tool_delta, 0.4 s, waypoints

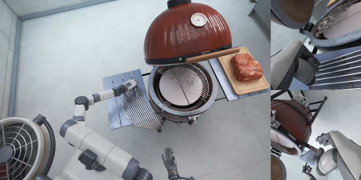R 153 1171 73, -7 -9 99, -2 100 9, 41, tips 21 44 80, 21 100 125, 4 99 125, -13 101 122, -38 122 87. L -81 1228 562, 25 94 22, -70 33 -64, 0, tips 21 -44 80, 18 -47 124, 6 -44 74, -10 -40 66, -22 -38 60. Camera 2108, -7 91 40, 100 7 0

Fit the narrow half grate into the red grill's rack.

R500500500500500500499t500500500i500500500m500500500r500499500l500500500 L507472535498499500500t500500500i499499500m500500500r500500500l500500501
